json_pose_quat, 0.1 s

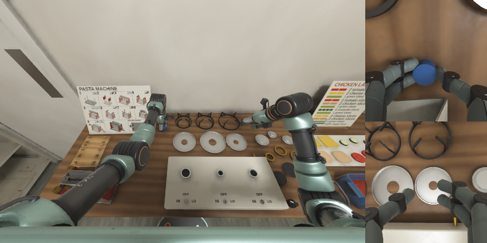R 528 -330 191, 40 10 -91, 0 -99 -11, 31, tips 0 -25 145, 12 23 146, -12 23 146. L 640 125 19, 1 0 -100, -99 12 -1, 21, tips 0 19 144, 12 -18 146, -12 -20 146. Base. Head 0 49. Camera 132 -1 671, 65 0 -76, 0 -100 0
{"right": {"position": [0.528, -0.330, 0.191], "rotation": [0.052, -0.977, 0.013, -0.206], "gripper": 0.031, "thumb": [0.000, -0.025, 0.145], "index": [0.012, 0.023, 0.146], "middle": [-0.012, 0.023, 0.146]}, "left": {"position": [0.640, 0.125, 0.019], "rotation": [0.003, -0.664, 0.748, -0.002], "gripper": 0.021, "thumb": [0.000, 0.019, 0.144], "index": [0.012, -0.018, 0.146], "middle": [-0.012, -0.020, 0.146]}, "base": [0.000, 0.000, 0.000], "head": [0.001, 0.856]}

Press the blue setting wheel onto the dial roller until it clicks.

{"left": {"gripper": 0.007, "thumb": [0.000, -0.015, 0.125], "index": [0.012, 0.010, 0.133], "middle": [-0.012, 0.009, 0.133]}, "head": [0.002, 0.855]}
